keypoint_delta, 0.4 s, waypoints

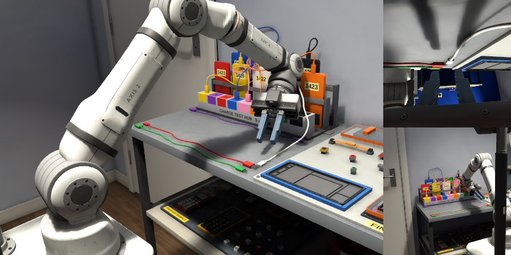R 158 326 806, -38 60 -70, 88 -1 -48, 23. Base. Camera 1152, -2 34 94, 100 7 0

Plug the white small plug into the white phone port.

R503513504498492495498493496 B500500500
